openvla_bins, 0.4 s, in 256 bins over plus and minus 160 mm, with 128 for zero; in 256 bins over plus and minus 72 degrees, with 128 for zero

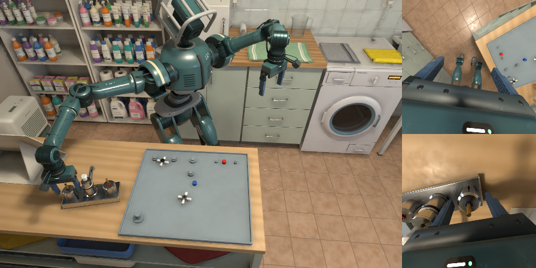R -537 226 1113, 3 73 68, -99 12 -9, 72. L 295 -198 1162, 2 74 68, -75 46 -48, 110. Base. Camera 1837, -2 -74 -68

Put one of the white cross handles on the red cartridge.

135 84 92 128 125 126 168 128 128 128 128 128 128 255 128 128 128
